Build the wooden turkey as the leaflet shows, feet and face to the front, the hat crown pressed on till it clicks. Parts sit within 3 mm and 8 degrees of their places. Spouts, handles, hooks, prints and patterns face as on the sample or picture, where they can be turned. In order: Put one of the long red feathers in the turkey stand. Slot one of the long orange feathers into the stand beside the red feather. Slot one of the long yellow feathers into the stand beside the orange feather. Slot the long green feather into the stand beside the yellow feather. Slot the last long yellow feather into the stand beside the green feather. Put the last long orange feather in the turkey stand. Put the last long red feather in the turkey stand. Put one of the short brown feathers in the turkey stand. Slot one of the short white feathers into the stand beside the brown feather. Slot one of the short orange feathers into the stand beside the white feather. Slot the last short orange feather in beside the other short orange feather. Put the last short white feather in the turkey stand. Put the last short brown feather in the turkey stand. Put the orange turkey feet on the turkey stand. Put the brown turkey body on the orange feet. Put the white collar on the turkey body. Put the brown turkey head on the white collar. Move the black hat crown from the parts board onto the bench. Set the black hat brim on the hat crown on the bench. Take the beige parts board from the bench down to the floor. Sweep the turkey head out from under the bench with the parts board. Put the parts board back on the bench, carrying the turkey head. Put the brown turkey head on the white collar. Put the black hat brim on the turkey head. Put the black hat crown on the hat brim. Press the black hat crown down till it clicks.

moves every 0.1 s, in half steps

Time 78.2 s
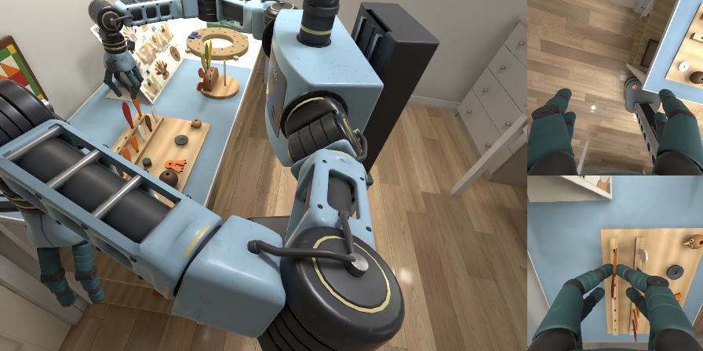C549 R403634450499600498599501486000t520492631i519507631m481523631r481477631e467580496 L449598297500600500488500599112t519566631i519434631m481434631r481566631e519557270

R557462602466500503500
R575472621464500504500
R587476628465500505500
R594476627468500504500
R595476625471500503500
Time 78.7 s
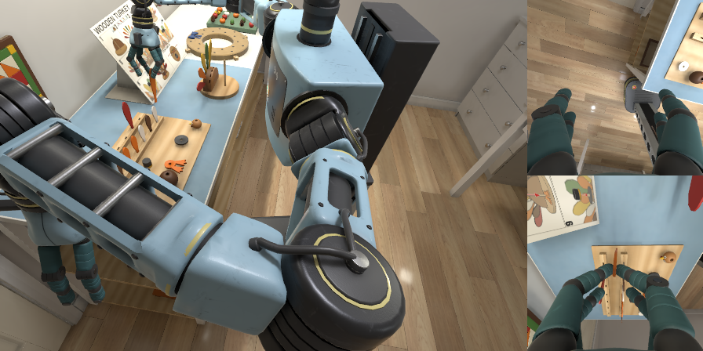C549 R416628471496597476599501486000t520492631i519507631m481523631r481477631e490579513 L449598297500600500488500599112t519566631i519434631m481434631r481566631e519557270

R596478621473500502500
R592478615475500502500
R580482599480500502500
R563486577484500502500
R541490548
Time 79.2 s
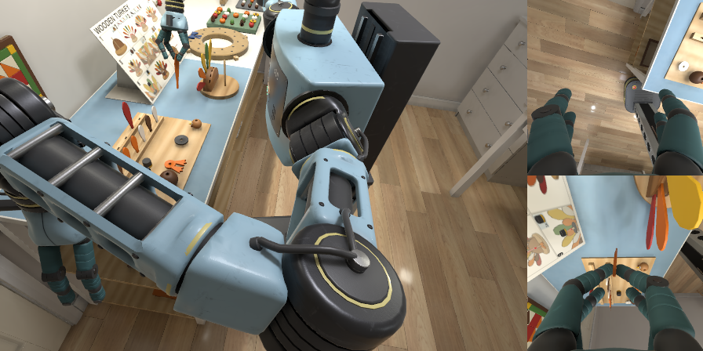C549 R432624490494592461599501486000t520492631i519507631m481523631r481477631e513575520 L449598297500600500488500599112t519566631i519434631m481434631r481566631e519557270

hold
R509498508
hold
hold
hold
hold
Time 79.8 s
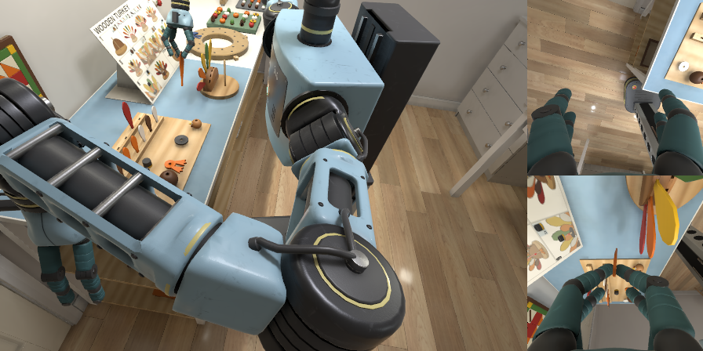C549 R435623495494591459599500486000t520492631i519507631m481523631r481477631e515574520 L449598297500600500488500599112t519566631i519434631m481434631r481566631e519557270

hold
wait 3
B500497500
B499487500
R503500499 B498473501
B496459501
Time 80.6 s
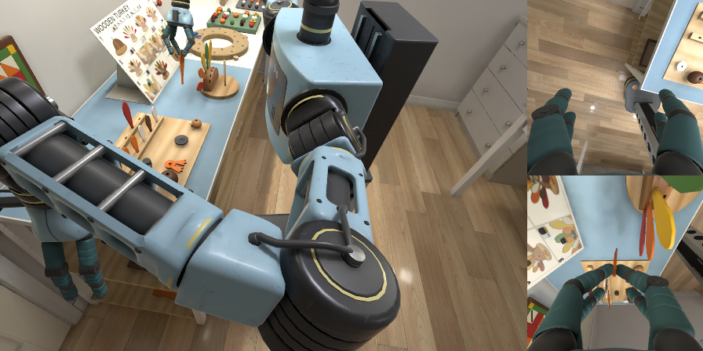C549 R435622498494591460599500486000t520492631i519507631m481523631r481477631e515574525 L449599301500600501488499599112t519566631i519434631m481434631r481566631e519557275

B495450501
B495444500
B495442501
B495444501
B496451501
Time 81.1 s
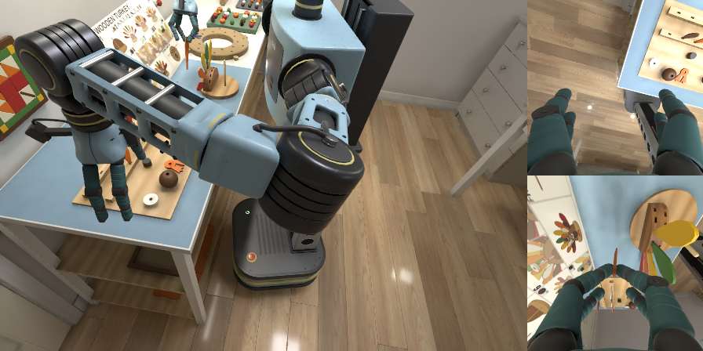C549 R434623528494591459599500486000t520492631i519507631m481523631r481477631e514574554 L448598331500600500488500599112t519566631i519434631m481434631r481566631e519557303

R502496496 B497461500
B498474500
B499488500
hold
hold
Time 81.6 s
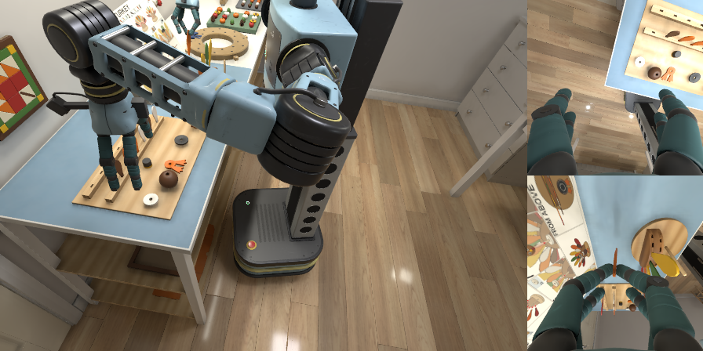C549 R433623540494591459599500486000t520492631i519507631m481523631r481477631e513574566 L448598343500600500488500599112t519566631i519434631m481434631r481566631e518558315

hold
hold
hold
hold
hold
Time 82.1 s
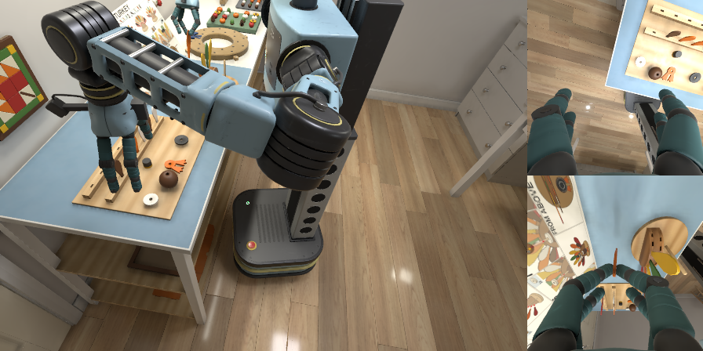C549 R433623540494591459599500486000t520492631i519507631m481523631r481477631e513574565 L448598343500600500488500599112t519566631i519434631m481434631r481566631e518557315

hold
hold
hold
hold
R522494514495500502500
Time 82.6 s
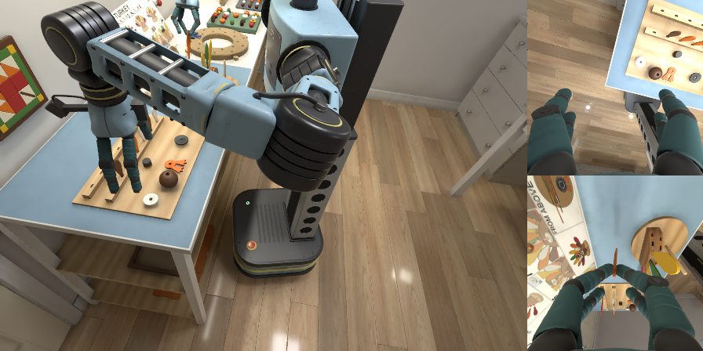C549 R433623540494591459599500486000t520492631i519507631m481523631r481477631e513574565 L448598342500600500488500599112t519566631i519434631m481434631r481566631e518557315

R544492529488500502500
R577494550475500502500
R601500564464498504500
R614512564456498505500
R613524550454500507500e583500488
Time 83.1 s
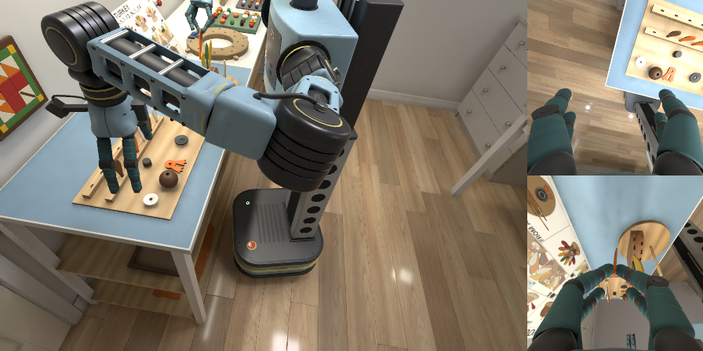C549 R447623548493583444599500487000t520492631i519507631m481523631r481477631e526572565 L448598342500600500488500599112t519566631i519434631m481434631r481566631e518557315

R588534524464500504500
R556538500477500503500
R531528489488498502500
R513516490
hold
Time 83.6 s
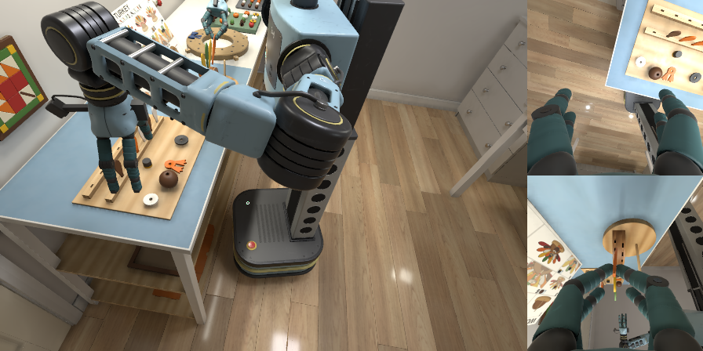C549 R458629550491572431599500487000t520492631i519507631m481523631r481477631e534572563 L448598342500600500488500599112t519566631i519434631m481434631r481566631e518557315

hold
hold
R500500496500502500500
R498502490501502503500
R496502490
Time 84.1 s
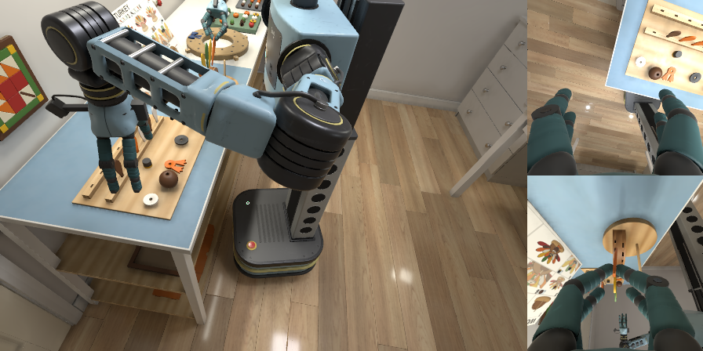C549 R458629549491572431599500487000t520492631i519507631m481523631r481477631e534572563 L448598343500600500488500599112t519566631i519434631m481434631r481566631e518557315

R499500493499502502500
hold
hold
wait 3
R500500500
R499502497
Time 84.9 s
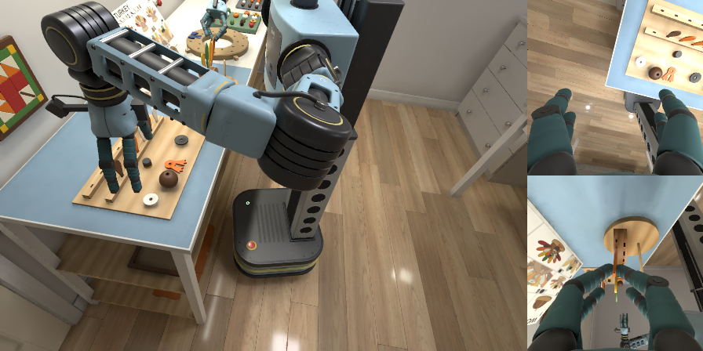C549 R458629549489572431599501486000t520492631i519507631m481523631r481477631e534572563 L448598342500600500488500599112t519566631i519434631m481434631r481566631e518557315

R500506496
R501508492
R500510489
R501510487
R501510487
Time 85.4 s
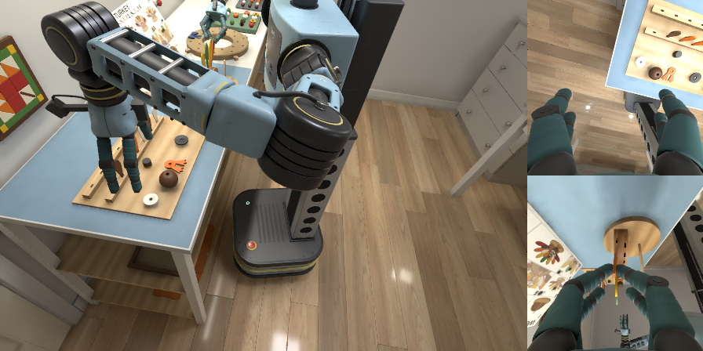C549 R457631547490572431599501486000t520492631i519507631m481523631r481477631e534573563 L448598342500600500488500599112t519566631i519434631m481434631r481566631e518557315

R500510489
R500510489
R500510489
R500510489
R501506492
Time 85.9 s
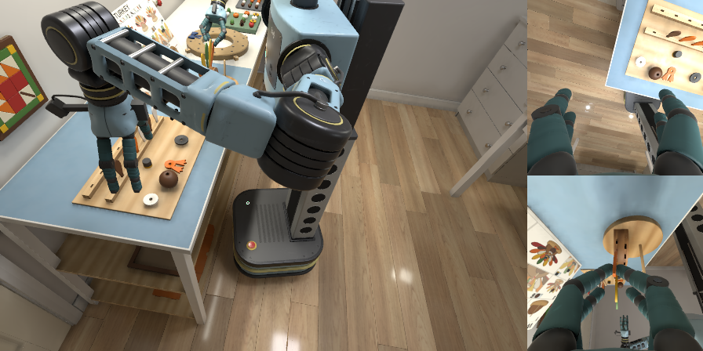C549 R457633545490572431599501486000t520492631i519507631m481523631r481477631e534573563 L448598343500600500488500599112t519566631i519434631m481434631r481566631e518557315

hold
hold
hold
R502500496t499501500i500499500
Rt500501500i500500499
Rt500498500i500502500m500502500r500498500
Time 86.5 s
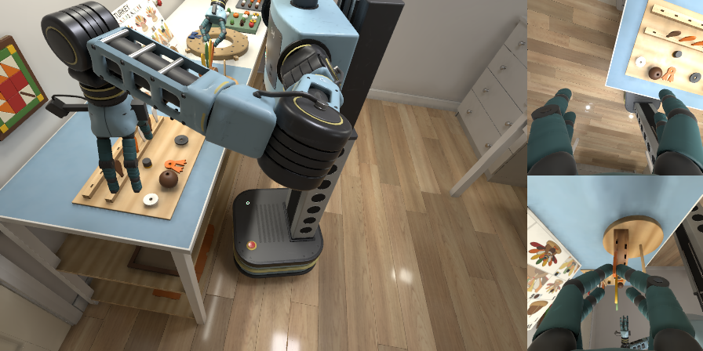C549 R457634545489572431599501486001t519491632i519508631m481523631r481477631e534573563 L448598343500600500488500599112t519566631i519434631m481434631r481566631e518557315

R503498499t500496500i500503500m500505500r500495500
R504498502t500485499i500514500m500510500r500490500
R502494505i500514500m500505500r500495500
R505482515m500499500r500501500
R504468526502500501500t499497500i500505500m500494500r500506500
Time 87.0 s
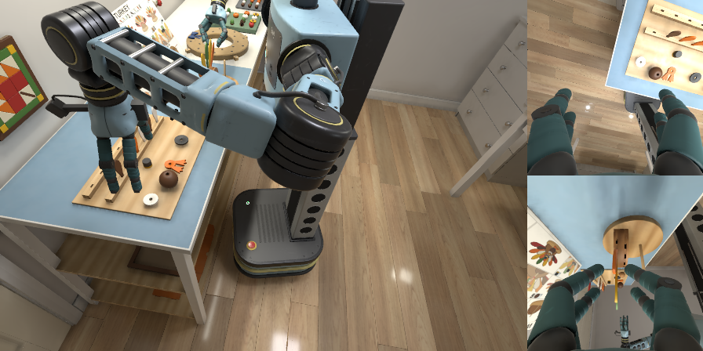C549 R457633545490572431599501486028t519477631i519522631m481530631r481470631e534572563 L448598342500600500488500599112t519566631i519434631m481434631r481566631e518557315

R501452524504500500500m500493500r500506500
R492440508507500499500
R478428471512500498500
R463424434517500496500m500499500e486496503
R449426405520500498500r500501500e474502506
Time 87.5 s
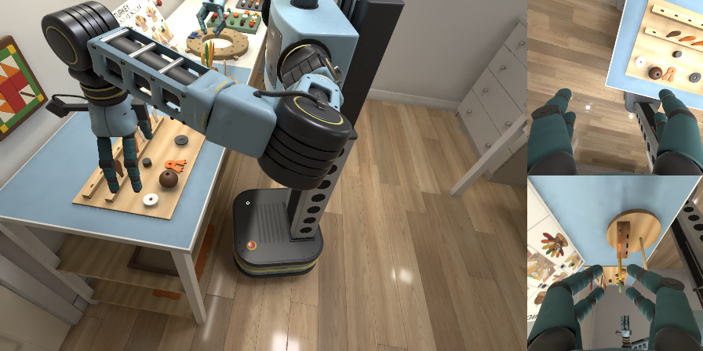C549 R455623546490575434599501486031t518476631i519523631m481523631r481476631e534571563 L448598343500600500488500599112t519566631i519434631m481434631r481566631e518557315

R444432387523500497500
R439446377523500497500
R440464370523500497500
R439484368523500497500
R437500367522500499500
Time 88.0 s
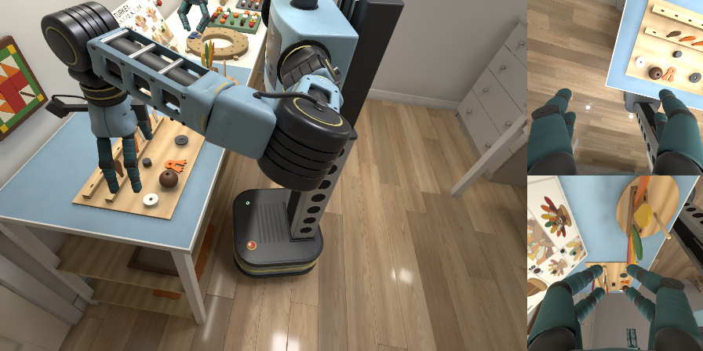C549 R442612522493586449599500487031t518476631i519523631m481523631r481477631e521572565 L448598342500600500488500599112t519566631i519434631m481434631r481566631e518557315

R437516367522500499500
R437528367522500499500
R439534368522502499500
R439536368522502499500
R439536368522502499500
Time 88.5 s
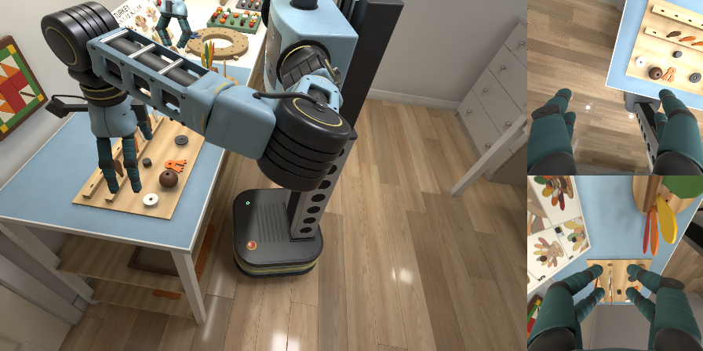C549 R430617496495593463599500487031t518476631i519523631m481523631r481477631e493578561 L448598342500600500488500599112t519566631i519434631m481434631r481566631e518557315

R439534368522500499500e349528415
R440532366522500499500
R440530366525500498500
R440526366525500498500
R440526366525500498500
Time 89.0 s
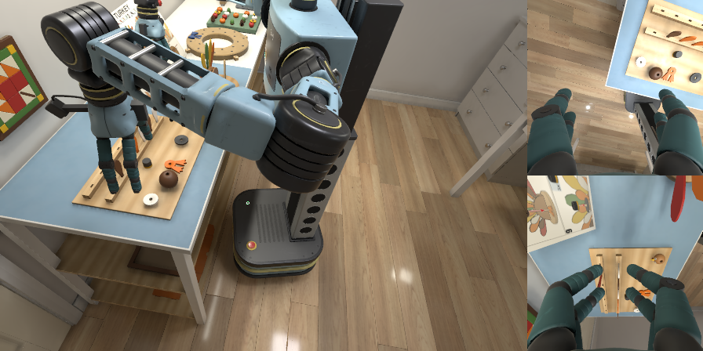C549 R418623473497597476599499487031t518476631i519523631m481523631r481477631e465582542 L448598342500600500488500599112t519566631i519434631m481434631r481566631e518558315

R440526366524500499500
R441526367524500499500
R442526369524502499500
R446528377522502499500
R454528398519500501500
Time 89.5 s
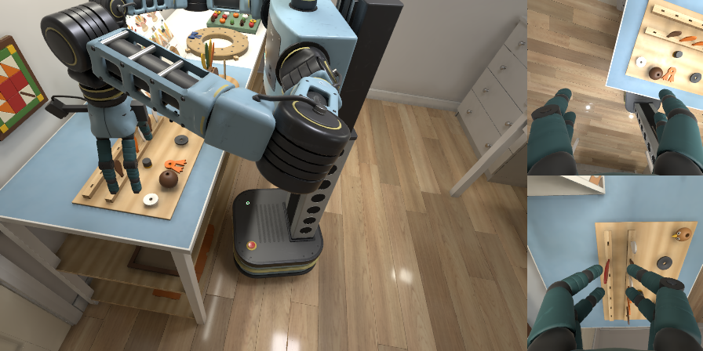C549 R405629444500600494599499486031t518476631i519523631m481523631r481477631e450581510 L448598342500600500488500599112t519566631i519434631m481434631r481566631e518558315

R467528425514500502500
R479520457
R490512483504500502500
hold
hold
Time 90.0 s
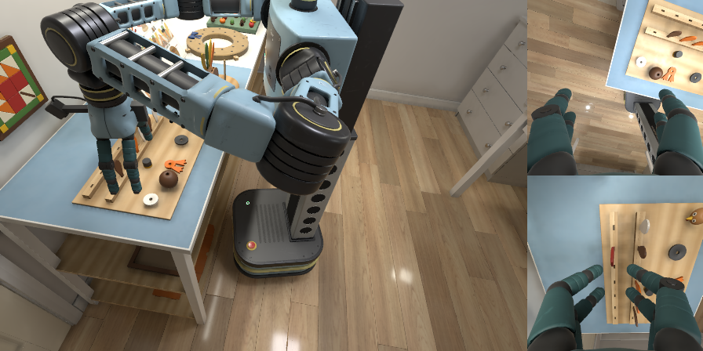C549 R401632434500600500599500486031t518476631i519523631m481523631r481477631e449581494 L448598342500600500488500599112t519566631i519434631m481434631r481566631e518558315

R501500503
hold
R502502501
R501516503
R502532505
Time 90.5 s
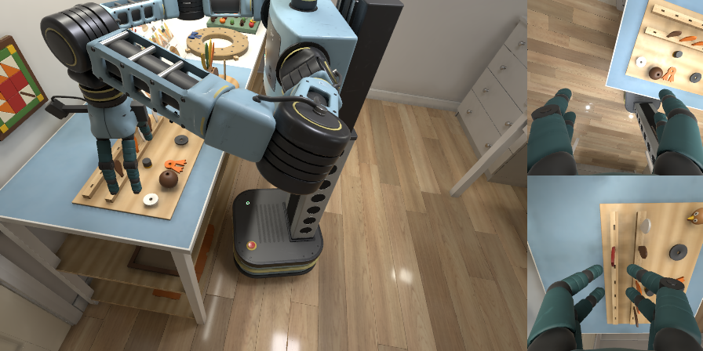C549 R401633434500600500599500486031t518476631i519523631m481523631r481477631e449581494 L448598342500600500488500599112t519566631i519434631m481434631r481566631e518558315

R501544507
R502544505
R501532503
hold
R501506503
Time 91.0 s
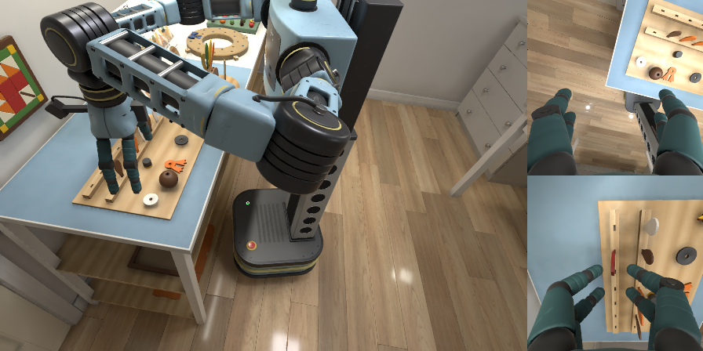C549 R400640435500600500599500487031t518476631i519523631m481523631r481477631e449585494 L448598342500600500488500599112t519566631i519434631m481434631r481566631e518558315

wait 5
R503498503
hold
hold
hold
Rt500517499i500490500
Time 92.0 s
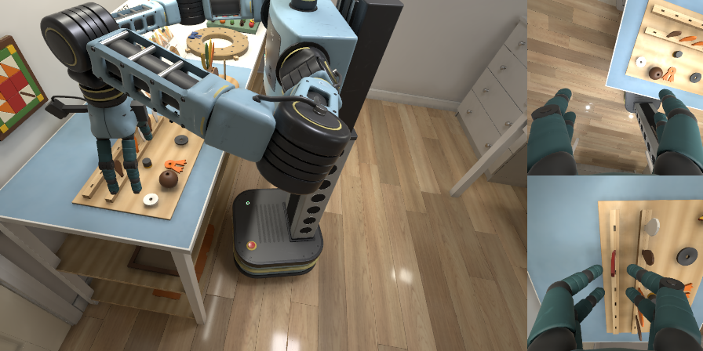C549 R400641435500600500599500486031t518476631i519523631m481523631r481477631e449585495 L448598342500600500488500599112t519566631i519434631m481434631r481566631e518558315

hold
Ri500490500
Ri500489499
hold
hold
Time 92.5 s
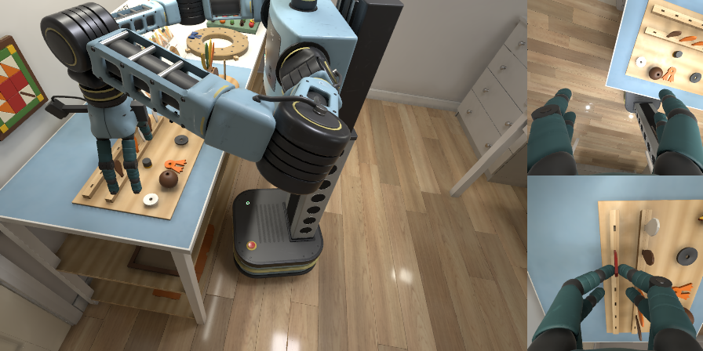C549 R400641435500600500599500486002t518493630i519511631m481523631r481477631e449585495 L448598342500600500488500599112t519566631i519434631m481434631r481566631e518558315

Rt501501501i500492498
R503500503t501503500i500489496
Rt501504500i500488495
Rt501506498i500488494
Rt500509496i500488493
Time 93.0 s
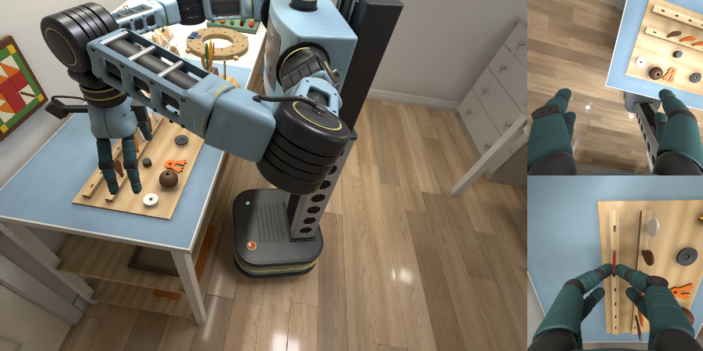C549 R400641435500600500599500486000t519491632i519507631m481523631r481477631e449585495 L448598342500600500488500599112t519566631i519434631m481434631r481566631e518558315

Rt499510494
hold
hold
R501476503
R503454503
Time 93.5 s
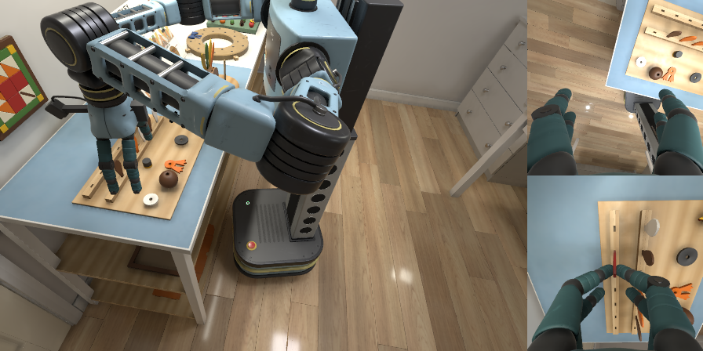C549 R400641435500600500599500486000t519492630i519507630m481523631r481477631e449585495 L448598342500600500488500599112t519566631i519434631m481434631r481566631e518558315

R507424509497500501500
R516406518496500500500
R533396540488500502500
R553398566484500502500
R572412591478500501500
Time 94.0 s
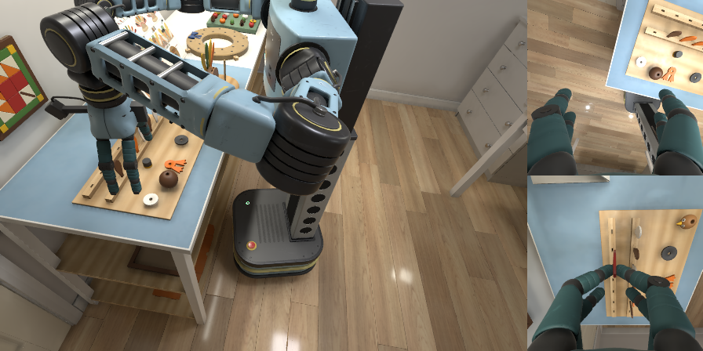C549 R404624439499600496599501486000t519492630i519507630m481523631r481477631e449578504 L448599342500600500488500599112t519566631i519434631m481434631r481566631e518558315

R586430610473500502500
R592452621471500503500
R591468630469500502500
R583484637469500502500
R572496643467498501500
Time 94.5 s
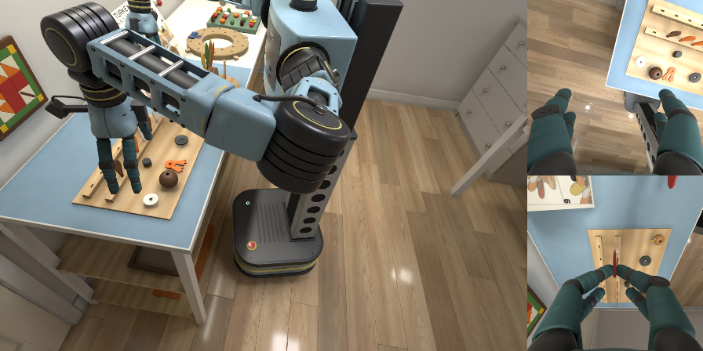C549 R420613462495597476599501486000t519492630i519507630m481523631r481477631e462580537 L448598342500600500488500599112t519566631i519434631m481434631r481566631e518558315

R561508649467498501500
R550518654467498501500
R540524656468500504500
R532530655468500504500
R524532654468500504500
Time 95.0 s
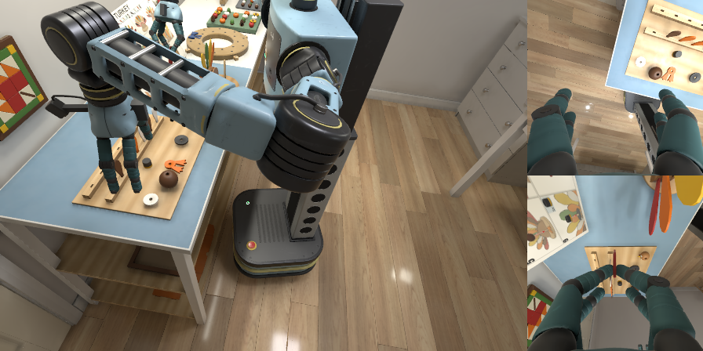C549 R429617490494589455599500487000t519492630i519507630m481523631r481477631e493579561 L448598342500600500488500599112t519566631i519434631m481434631r481566631e518558315

R520536654470500505500
R515540654470500505500
R513542655470500505500
R515544654470500505500
R518544653470500505500
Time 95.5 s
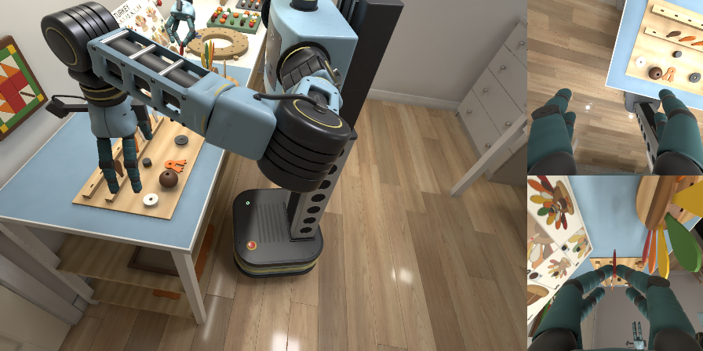C549 R432624520492577436599499487000t519492630i519507630m481523631r481477631e512573565 L448598342500600500488500599112t519566631i519434631m481434631r481566631e518558315

R524546649469500506500
R531546648469500506500
R541548643467500506500
R555546636467500506500
R579546622467500506500
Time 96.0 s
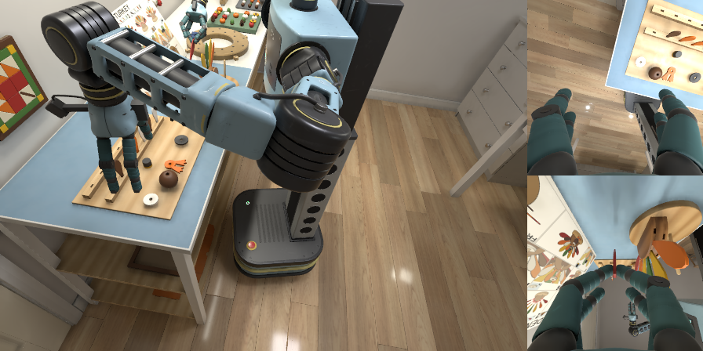C549 R438633549489560421599500487000t519492630i519507630m481523631r481477631e511575565 L448598343500600500488500599112t519566631i519434631m481434631r481566631e518558315

R599544600467500506500
R611540575470500505500
R612536549474498504500
R585530519481498503500
R555526493488498502500
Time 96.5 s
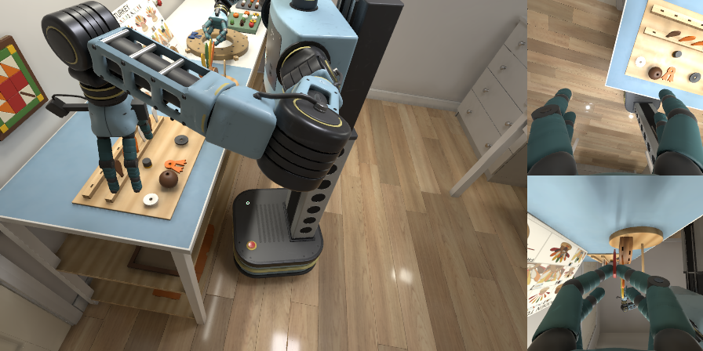C549 R455640563487544411599500486000t519492630i519507630m481523631r481477631e509578565 L448598343500600500488500599112t519566631i519434631m481434631r481566631e518558315

R529518484
hold
hold
hold
hold
hold
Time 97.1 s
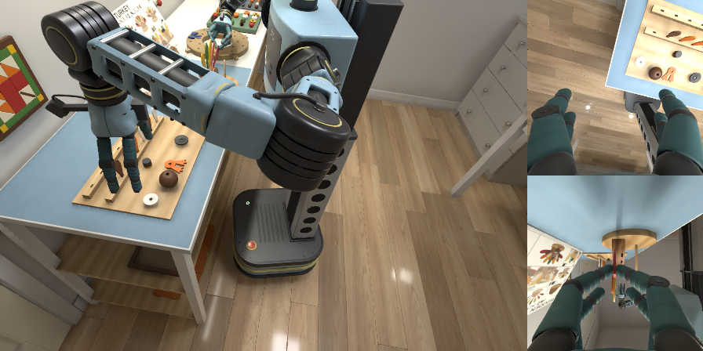C549 R460643562488540409599500487000t519492630i519507630m481523631r481477631e510577565 L448598343500600500488500599112t519566631i519434631m481434631r481566631e518558315

R501498498
R500498496
hold
R500498496
R502498496
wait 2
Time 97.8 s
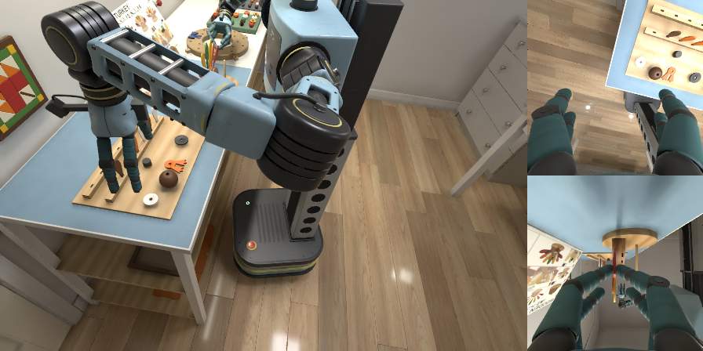C549 R460643561488541409599500487000t519492630i519507630m481523631r481477631e510577565 L448598343500600500488500599112t519566631i519434631m481434631r481566631e518558315

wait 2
R502500494
R502500490
R501502487
R500504485
R500504485
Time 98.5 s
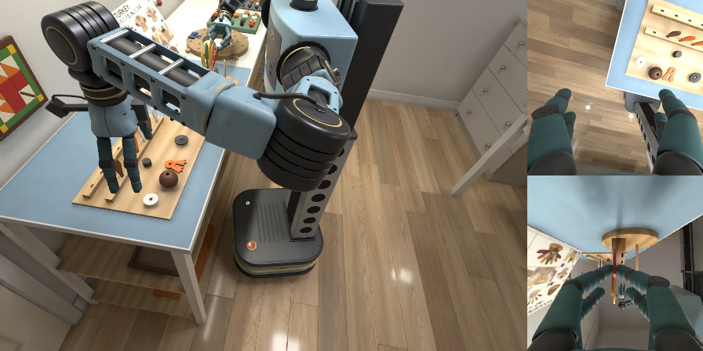C549 R460643560488540409599500487000t519492630i519507630m481523631r481477631e511577565 L448598343500600500488500599112t519566631i519434631m481434631r481566631e518558315

R500504485
R502504486
R502504486
R502504486
R500504485
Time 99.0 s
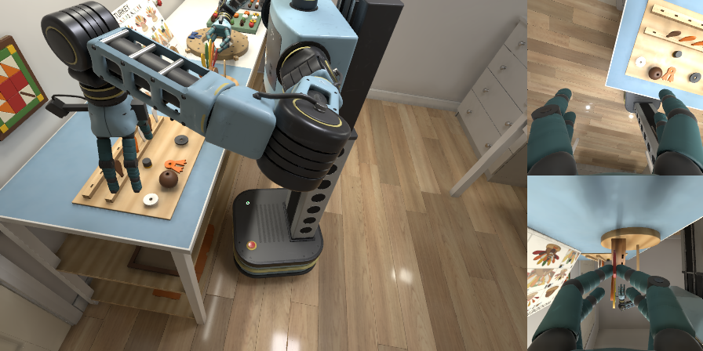C549 R460645557488540409599500487000t519492630i519507630m481523631r481477631e511576565 L448598343500600500488500599112t519566631i519434631m481434631r481566631e518558315

R499504487
R499504487
hold
hold
hold
Rt500502500i500499500
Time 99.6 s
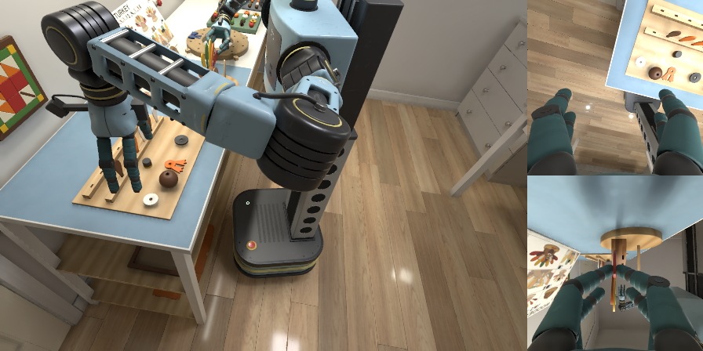C549 R459645555488541409599500487000t519492630i519507630m481523631r481477631e512576565 L448598343500600500488500599112t519566631i519434631m481434631r481566631e518558315

Rt500503500i500498500
Rt500504500i500497500
Rt500503500i500497500
R502500496t500500499i500499499
Rt500497499i500501499m500502500r500498500
